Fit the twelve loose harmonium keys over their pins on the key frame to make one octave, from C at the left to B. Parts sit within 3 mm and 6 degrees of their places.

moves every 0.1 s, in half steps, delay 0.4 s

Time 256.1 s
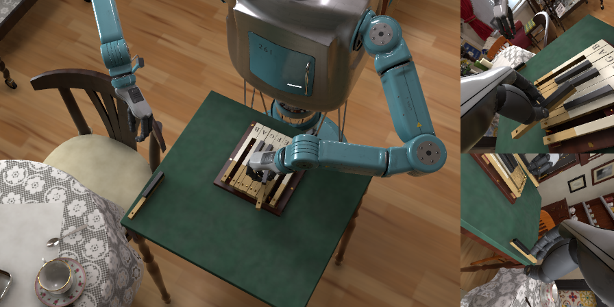C561 R423874475477591466566489426022t515528624i521565625m504565625e404815576 L512881444502600499595498469007t515465625i521443626m504443625e602839433

hold
hold
L500500500
hold
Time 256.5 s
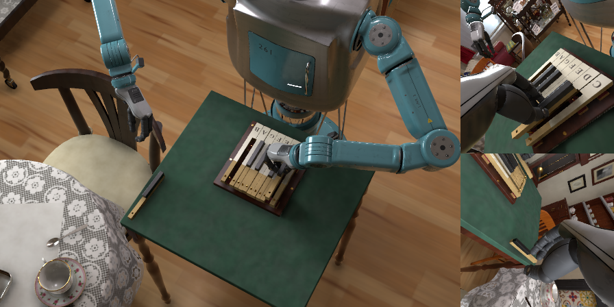C561 R423874475477591466566489426022t515528624i521565625m504565625e404815576 L521883450502600499586498450007t515465625i521443626m504443625e611838436

hold
L500502500502500499500
L502506499504500500500
L501510497
L501510497503500501500
L499510498503502498500
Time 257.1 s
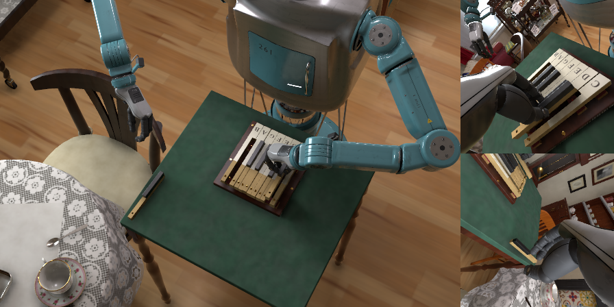C561 R423874475477591466566489426022t515528624i521565625m504565625e404815576 L521884450502600500586498449007t515465625i521443626m504443625e611838436

L498510501e495498496
L498510501502500499500
L499510498502498499500
L502510499500500500500
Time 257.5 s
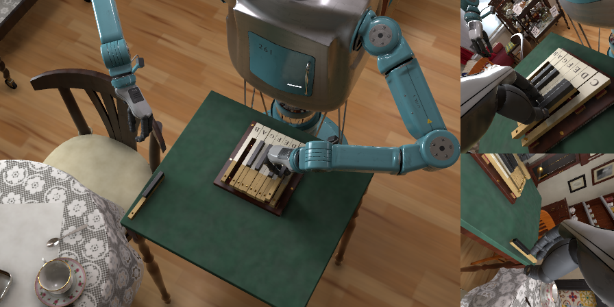C561 R423874475477591466566489426022t515528624i521565625m504565625e404815576 L522886450502600502586499449007t515465625i521443626m504443625e611839436

L502508503493500504500
L503506505486500508500
L503504505484500509500
L503504505488500507500
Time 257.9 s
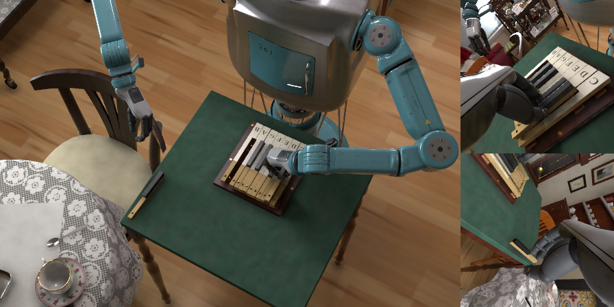C561 R423874475477591466566489426022t515528624i521565625m504565625e404815576 L521888450503600504586499449007t515465625i521443626m504443625e610839436

hold
hold
hold
Lt500509500i500498500m500495500
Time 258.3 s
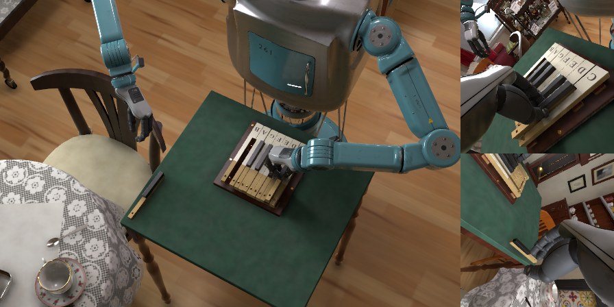C561 R423874475477591466566489426022t515528624i521565625m504565625e404815576 L522889450498600495586499449007t515465625i521443626m504443625e613840437

Lt501514499i500496500m500493500
Lt501515498i500496500m500491500
Lt500508499i500498500m500498500
Lt500497500m500502500
Lt500492501i500501500m500506501
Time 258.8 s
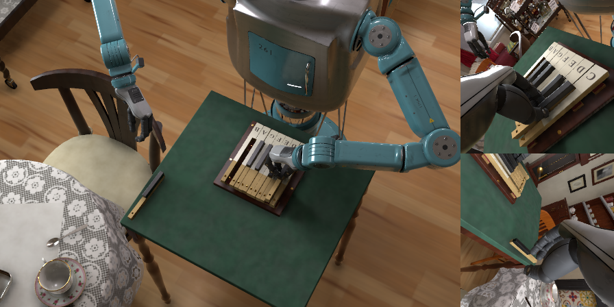C561 R423874475477591466566489426022t515528624i521565625m504565625e404815576 L522889451497600493586499449009t515466625i521442626m504442625e614840437

Lt500492501m500504500
Lt500494501m500501500
Lt499497500
hold
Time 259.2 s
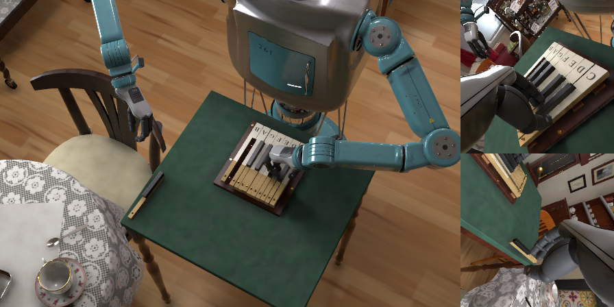C561 R423874475477591466566489426022t515528624i521565625m504565625e404815576 L522889450497600494586499449025t515478624i521439626m504437625e614840437

Lm500499500
Lt500499500
Li500499500
R502502492500498500500 L500496500t500503500i500495500m500495500
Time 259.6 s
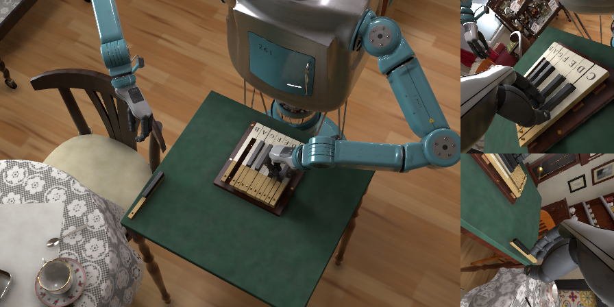C561 R423874475477591466566489426022t515528624i521565625m504565625e404815576 L522889450497600494586499449015t515469625i521440626m504440625e614840437

R506506478501494502500 L500488500
R511516452499486503500 L504478495498500501500
R517526421500476504500 L509468488496498500500
R521536400500470507500 L520462467494492501500
R522542395500470507500 L535462441489486504500
R521540412499474505500 L553464419484482509500
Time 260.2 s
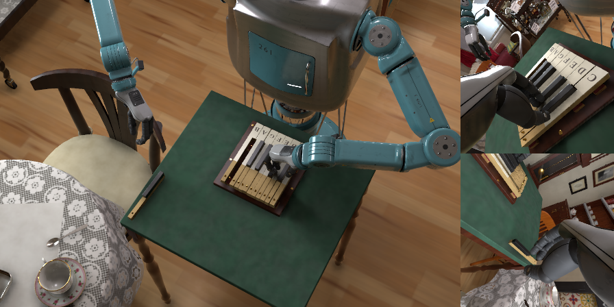C561 R423875473478591465568489427022t515528624i521565625m504565625e403815574 L522888451497600494586499449020t515471625i521436626m504436625e614839437

R514530436499482505500 L564464403481478511500
R508518465498490504500 L569464396479476512500
R504508486498496501500 L570462393479474512500
L569464396479476512500
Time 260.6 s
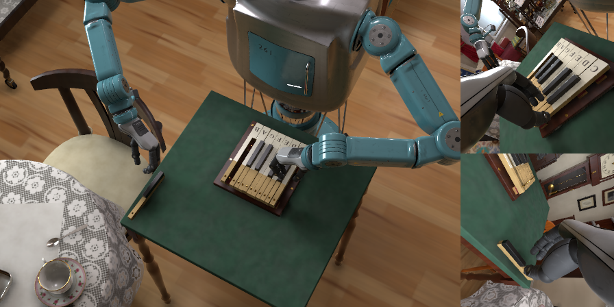C561 R428883452482590461582492444022t515528624i521565625m504565625e403819552 L527880441496599487589498455022t515472625i521435626m504434625e619834438

R498500501 L566468402482478513500
L553474419485482511500
L537480444488488507500
R500500500 L520490470493494504500
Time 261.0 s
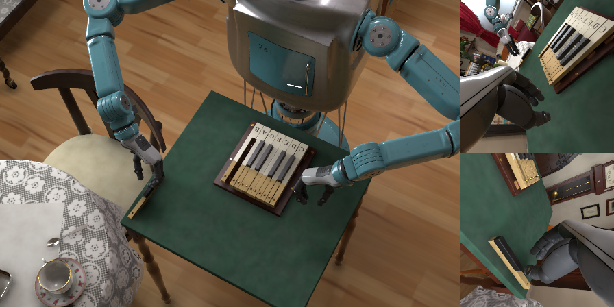C561 R429886445483590459586493450022t515528624i521565625m504565625e405823542 L541872419491595472596501472022t515472625i521435626m504434625e633825446

L507496489
hold
L500500500
hold
